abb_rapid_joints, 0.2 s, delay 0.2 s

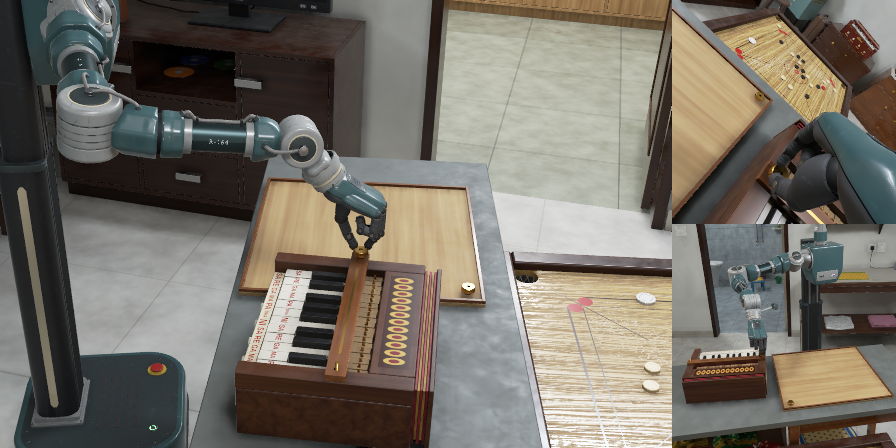R joints 42 82 -48 87 79 -46 7, 538 -497 156, 0 -1 -100, 100 -4 0, 2, tips 16 36 123, 16 60 124, 6 45 70, -10 42 62, -21 41 56. Torso joints 729. Base. Camera 309 -1855 960, 12 86 -49, 99 -12 2
MoveAbsJ [41.8,81.7,-48.2,86.8,79.1,-46.5,7.4], vmax, fine, tool0;
g_MoveTo 2.0;
Set_thumb [16.4,35.8,123.1];
Set_index [15.8,60.5,124.5];
Set_middle [6.4,45.2,69.5];
Set_ring [-9.6,42.0,62.1];
Set_little [-21.3,40.9,56.2];
Set_torso [729.1];
Set_base [0.0,0.0,0.0];

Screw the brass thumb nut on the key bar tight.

MoveAbsJ [41.5,81.8,-48.3,86.9,78.9,-46.2,7.6], vmax, fine, tool0;
g_MoveTo 10.6;
Set_thumb [3.0,31.3,123.8];
Set_index [27.4,65.2,125.2];
Set_middle [6.4,45.2,68.6];
Set_ring [-9.7,42.0,61.7];
Set_little [-21.8,41.0,56.3];
Set_base [0.0,-0.1,0.0];
